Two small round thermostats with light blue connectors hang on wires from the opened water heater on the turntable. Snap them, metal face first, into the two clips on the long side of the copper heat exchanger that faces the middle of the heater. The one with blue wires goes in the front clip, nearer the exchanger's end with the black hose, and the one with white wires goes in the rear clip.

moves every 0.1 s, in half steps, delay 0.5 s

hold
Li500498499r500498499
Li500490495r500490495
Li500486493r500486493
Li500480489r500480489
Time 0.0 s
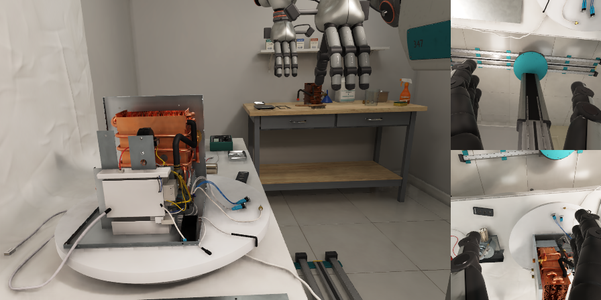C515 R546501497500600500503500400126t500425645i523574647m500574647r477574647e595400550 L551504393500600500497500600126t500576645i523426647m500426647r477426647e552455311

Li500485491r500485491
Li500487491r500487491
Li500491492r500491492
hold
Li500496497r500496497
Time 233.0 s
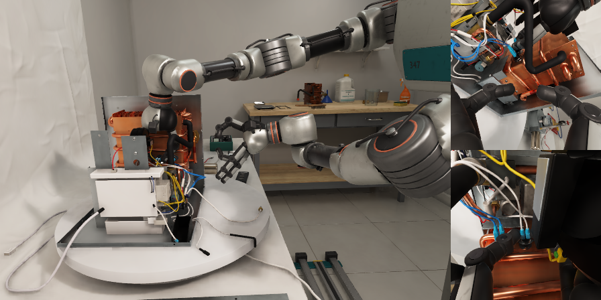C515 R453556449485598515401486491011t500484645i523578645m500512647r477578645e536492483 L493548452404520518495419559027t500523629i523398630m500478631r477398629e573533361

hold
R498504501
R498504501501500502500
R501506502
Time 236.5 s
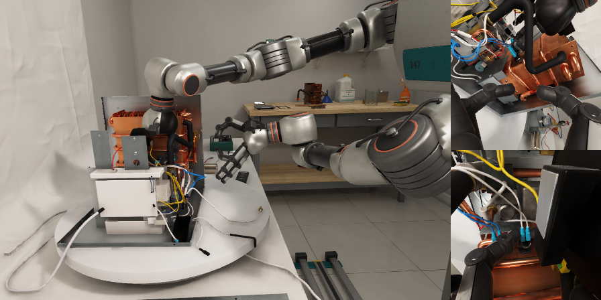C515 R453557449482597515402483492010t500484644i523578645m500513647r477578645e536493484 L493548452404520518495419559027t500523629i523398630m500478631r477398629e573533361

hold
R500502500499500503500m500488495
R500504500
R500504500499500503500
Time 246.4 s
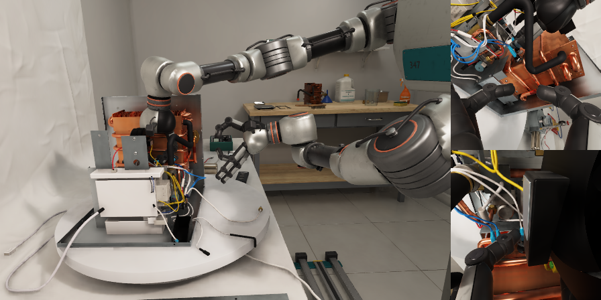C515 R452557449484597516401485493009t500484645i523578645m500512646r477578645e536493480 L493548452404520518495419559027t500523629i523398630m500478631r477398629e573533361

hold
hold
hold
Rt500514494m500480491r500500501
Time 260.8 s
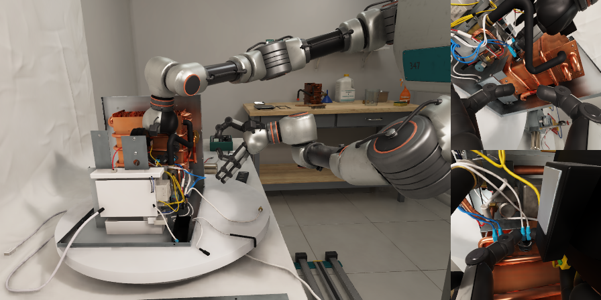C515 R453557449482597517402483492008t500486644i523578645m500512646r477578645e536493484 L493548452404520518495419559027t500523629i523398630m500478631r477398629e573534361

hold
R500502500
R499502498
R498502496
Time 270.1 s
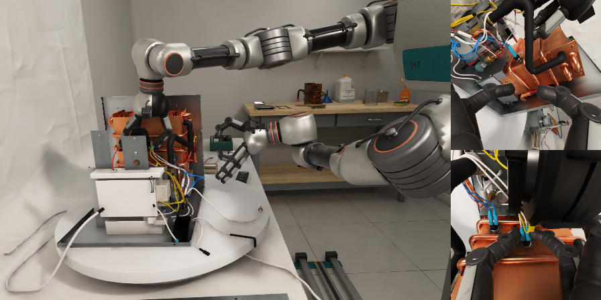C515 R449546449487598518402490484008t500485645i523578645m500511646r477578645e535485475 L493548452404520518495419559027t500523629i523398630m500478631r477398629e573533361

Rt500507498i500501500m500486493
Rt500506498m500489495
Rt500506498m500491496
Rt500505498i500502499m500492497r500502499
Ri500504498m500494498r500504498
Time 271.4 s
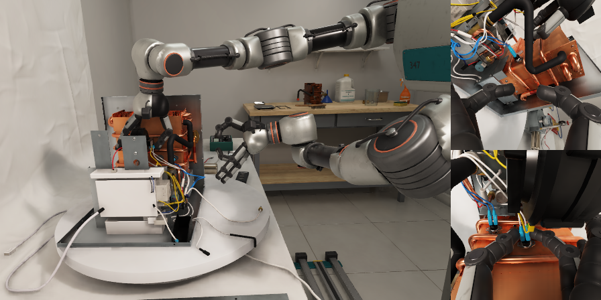C515 R449547449487598518402490484011t500483645i523583642m500512646r477584642e535485474 L493548452404520518495419559027t500523629i523398630m500478631r477398629e573533361

R498502501i500501499
Ri500501499
hold
Rr500501499
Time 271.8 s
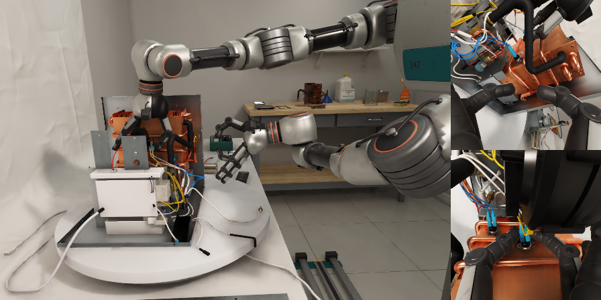C515 R449547449487598518402490484012t500483645i523588640m500512646r477588640e535485473 L493548452404520518495419559027t500523629i523398630m500478631r477398629e573533361

hold
Rt500510496i500502499m500487494
Rt500520491i500500501m500473486r500499500
Rt500529484i500496502m500461474r500496502
Rt500529484i500493504m500460473r500493504
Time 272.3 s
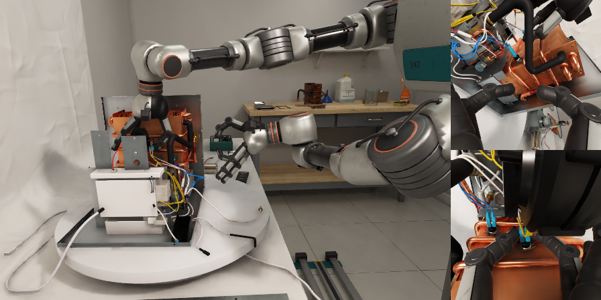C515 R449548449487598518402490484012t500483645i523590639m500512646r477590639e535485472 L493548452404520518495419559027t500523629i523398630m500478631r477398629e573533361

Rm500461473r500493504
Ri500493504r500494503
Ri500493503r500494503
Ri500494503r500495503
hold
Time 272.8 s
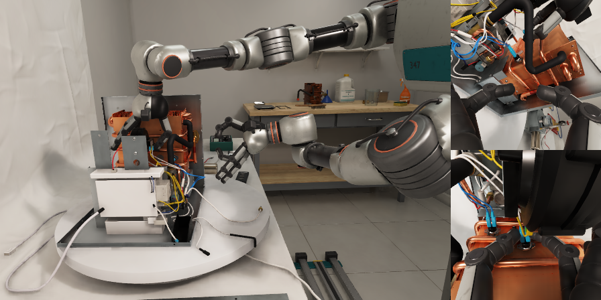C515 R449548449487598518402490484009t500484645i523590639m500511646r477589639e535485472 L493548452404520518495419559027t500523629i523398630m500478631r477398629e573533361

hold
R500496500
R499492498
R500494496
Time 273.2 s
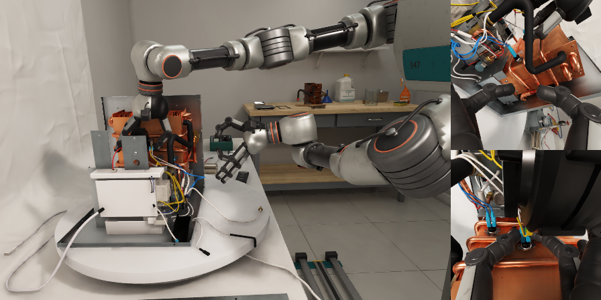C515 R449548449487598518402490484008t500485644i523582643m500511646r477582643e535485472 L493548452404520518495419559027t500523629i523398630m500478631r477398629e573533361

R504496494
R505500491498502501500
R503504492496502502500
R504510494496502502500
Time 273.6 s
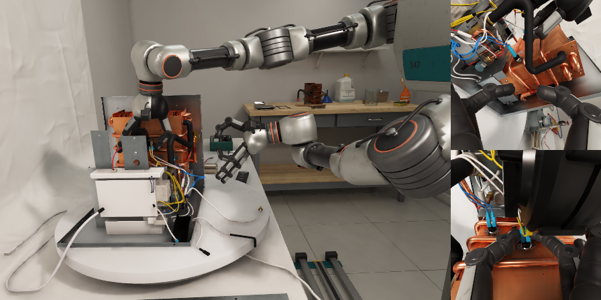C515 R449547449487598518402490484008t500485644i523578645m500511646r477579645e535485473 L493548452404520518495419559027t500523629i523398630m500478631r477398629e573533361

R504514498496504502500
R504518498496504502500
R503522501496504502500
R505522502496504502500
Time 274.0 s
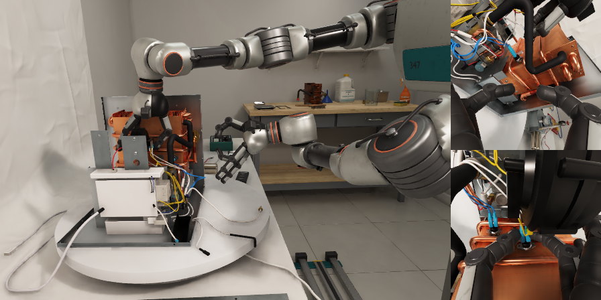C515 R449546448487598518402490485008t500485644i523578645m500511646r477579645e535485473 L493548452404520518495419559027t500523629i523398630m500478631r477398629e573533361

R505522502497504504500
R507522501499504503500e502510519
R510520502498506501500
R510516502502504504500
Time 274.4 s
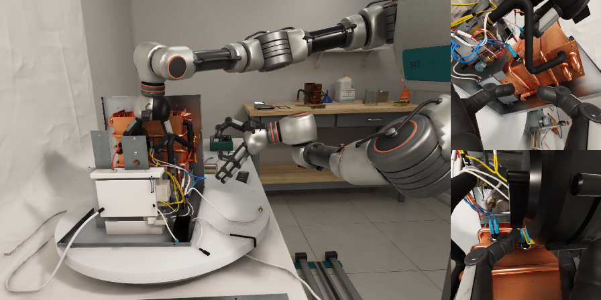C515 R450549447486598515402488488008t500485644i523578645m500511646r477579645e535487476 L493548452404520518495419559027t500523629i523398630m500478631r477398629e573533361

R508512503504502505500
R505506502504500503500
hold
R501502497
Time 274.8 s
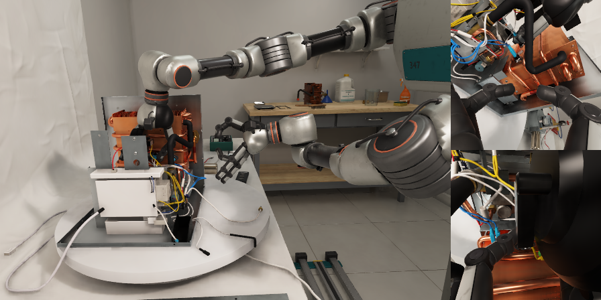C515 R451554447484598514401485491008t500485644i523578645m500511646r477579645e536490480 L493548452404520518495419559027t500523629i523398630m500478631r477398629e573533361

hold
hold
hold
R500504500503500501500
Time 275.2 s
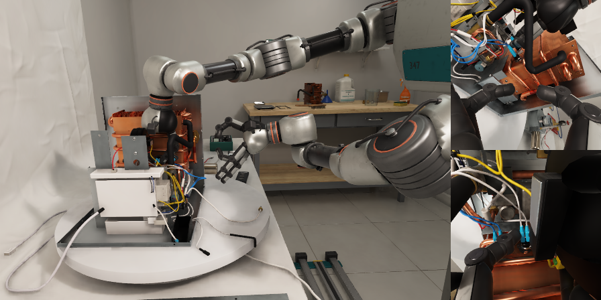C515 R453556448482597515402483494008t500485644i523578645m500511646r477579645e536493483 L493548452404520518495419559027t500523629i523398630m500478631r477398629e573533361

R501504502
hold
R501502502
R499500503
R499500503
R499500503
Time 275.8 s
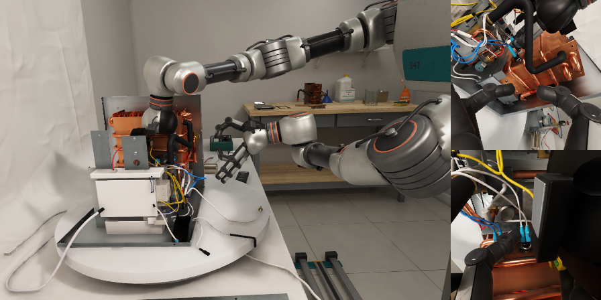C515 R453557448482597515402483494008t500485644i523578645m500511646r477579645e536493484 L493548452404520518495419559027t500523629i523398630m500478631r477398629e573533361

hold
hold
hold
hold
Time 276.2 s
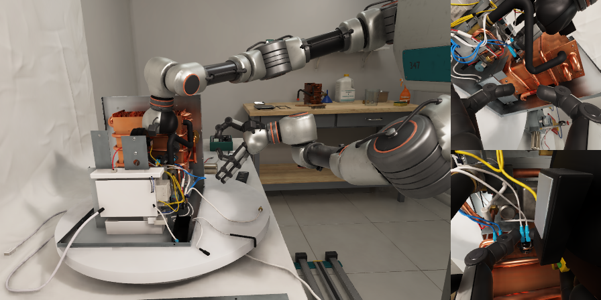C515 R453557449482597516402483493008t500485644i523578645m500511646r477579645e536493484 L493548452404520518495419559027t500523629i523398630m500478631r477398629e573533361

hold
R501498502502498499500
R499498503
R499500503
hold
R502498504
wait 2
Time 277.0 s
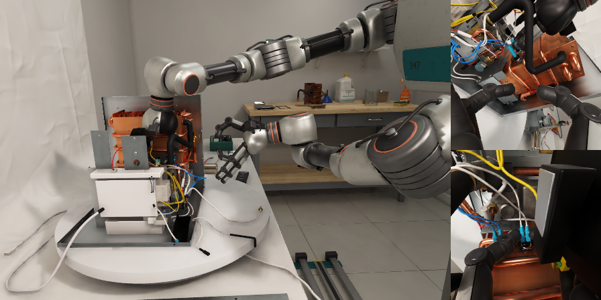C515 R453557449482597516402483493008t500485644i523578645m500511646r477579645e536493484 L493548452404520518495419559027t500523629i523398630m500478631r477398629e573533361

hold
R499500503
R499502503501500502500
hold
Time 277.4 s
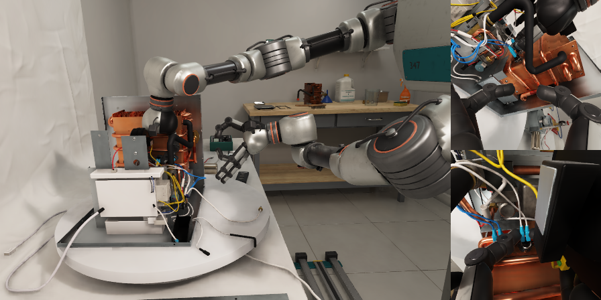C515 R453557449482597517402483492008t500485644i523578645m500511646r477579645e536493484 L493548452404520518495419559027t500523629i523398630m500478631r477398629e573533361

hold
hold
hold
R500502504
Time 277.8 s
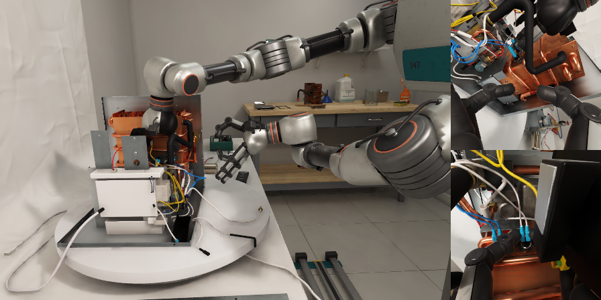C515 R453557449482597517402483492008t500485644i523578645m500511646r477579645e536493484 L493548452404520518495419559027t500523629i523398630m500478631r477398629e573533361

hold
R499502507
hold
R499502507
R500502509
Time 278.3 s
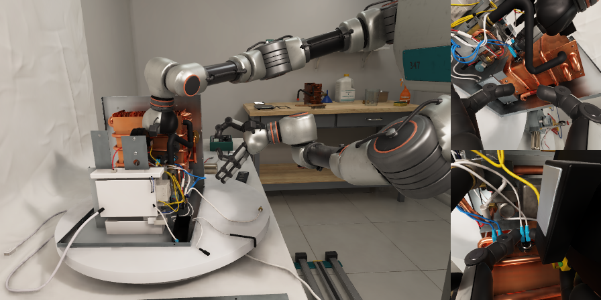C515 R453557449481597517402483492008t500485644i523578645m500511646r477579645e536493484 L493548452404520518495419559027t500523629i523398630m500478631r477398629e573533361

hold
hold
R497502508500500500500
R498502510
R498500510501500502500
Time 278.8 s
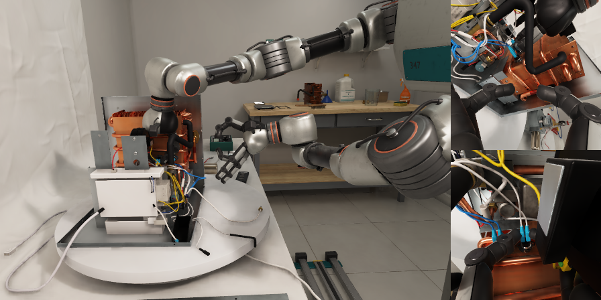C515 R453557449481597517402483492008t500485644i523578645m500511646r477579645e536493485 L493548452404520518495419558027t500523629i523398630m500478631r477398629e573533361

R496502511
R496502511502500499500
R497500512i500499500m500461474r500499500
hold
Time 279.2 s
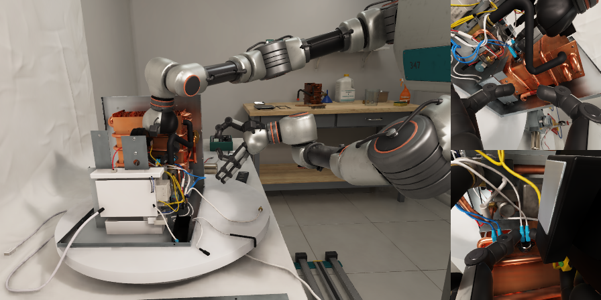C515 R453557450481597516402483491008t500485644i523578645m500511646r477579645e536493485 L493548452404520518495419558027t500523629i523398630m500478631r477398629e573533361

R495502513
hold
hold
hold
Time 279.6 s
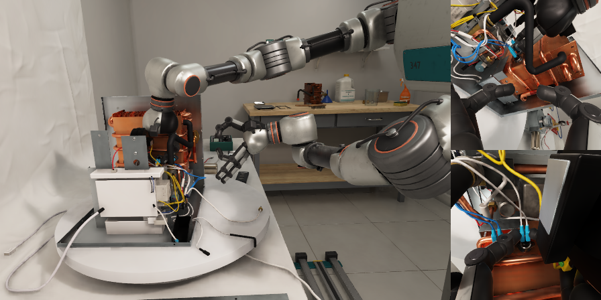C515 R453557450481597517402483490008t500485644i523578645m500511646r477578645e536493485 L493548452404520518495419558027t500523629i523398630m500478631r477398629e573533361

hold
hold
hold
hold
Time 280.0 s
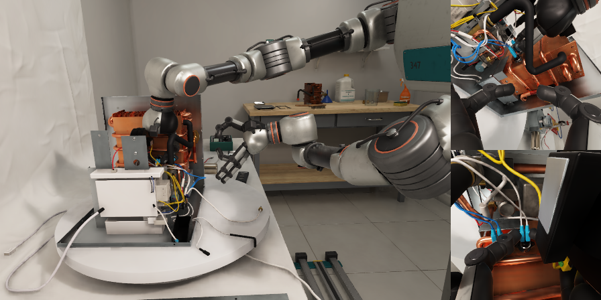C515 R453557450481597517402483490008t500485644i523577645m500511646r477578645e536493485 L493548452404520518495419558027t500523629i523398630m500478631r477398629e573533361

R496500515
R494500516501502502500
hold
R495502518
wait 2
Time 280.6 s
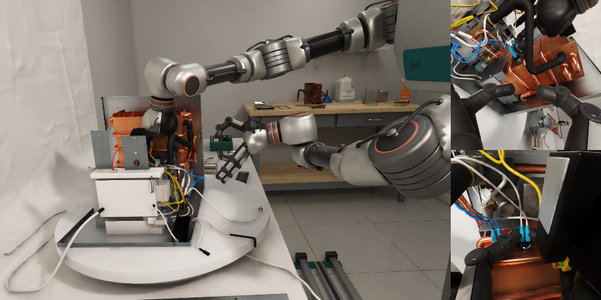C515 R453557450481597517402483490008t500485644i523577645m500511646r477578645e536493485 L493548452404520518495419558027t500523629i523398630m500478631r477398629e573533361

hold
hold
R495500513
R496500511
R495500509
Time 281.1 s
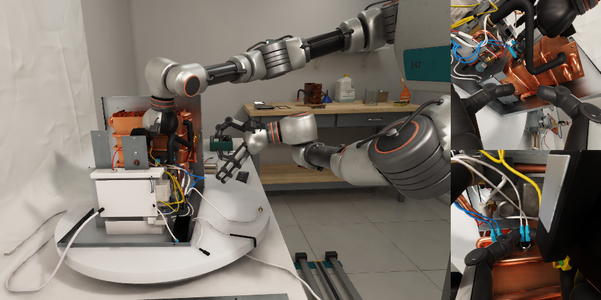C515 R453557450481597517402482490008t500485644i523577645m500511646r477577645e536493485 L493548451404520518495419558027t500523629i523398630m500478631r477398629e573533361

R497500508500502500500
R498500505
R499500503500502500500
R500500500
R499500498
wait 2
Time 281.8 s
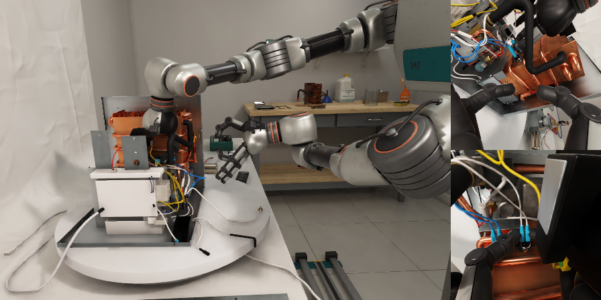C515 R453557450481597517402483491008t500485644i523577645m500511646r477577645e536493485 L493548452404520518495419558027t500523629i523398630m500478631r477398629e573533361

R500500500
hold
R502500499
R503500501500502500500
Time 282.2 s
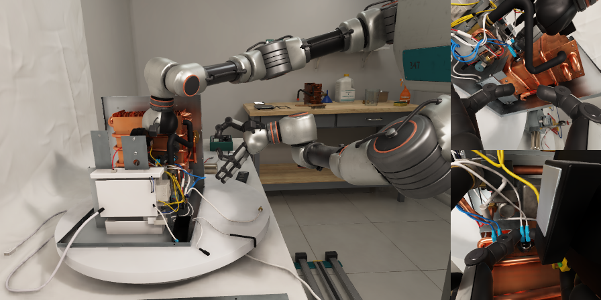C515 R453557449482597517402483491008t500485644i523577645m500511646r477577645e536493484 L493548452404520518495419559027t500523629i523398630m500478631r477398629e573533361

R503500501
hold
hold
R500500500
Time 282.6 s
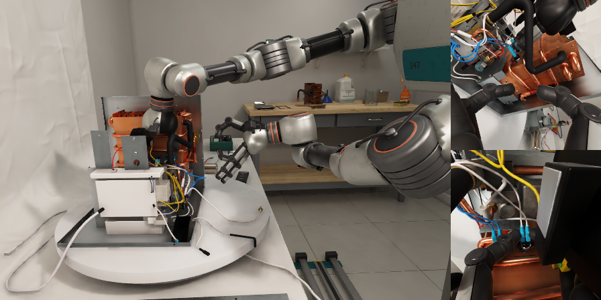C515 R453557449481597517402483491008t500485644i523577645m500511646r477577645e536493484 L493548452404520518495419559027t500523629i523398630m500478631r477398629e573533361

R497500499
hold
hold
hold
Rt500516492m500476488
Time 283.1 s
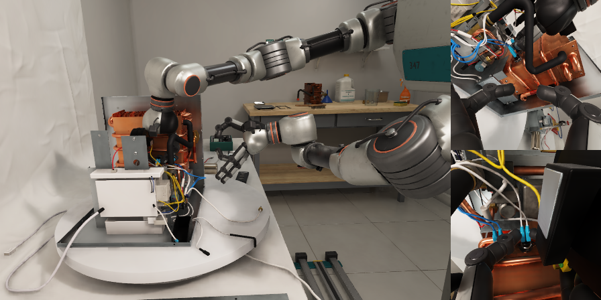C515 R453557449482597517402483492008t500485644i523577645m500512646r477578645e536493484 L493548452404520518495419559027t500523629i523398630m500478631r477398629e573533361

Rt500502499m500497499
Rt500499500m500501500
Rt500499500m500501500
Rt500498500m500501500
